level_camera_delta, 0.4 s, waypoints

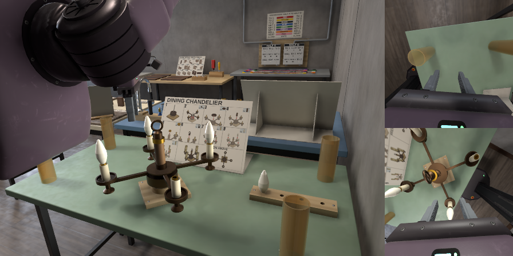R -191 211 754, 0 100 1, 6 1 -100, 53. L -541 290 1014, 0 100 0, 60 0 80, 46. Base. Camera 1308, -2 33 94, 100 5 0

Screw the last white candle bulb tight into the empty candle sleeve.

R593531500499439500500 L499500500500500500500 B501500500
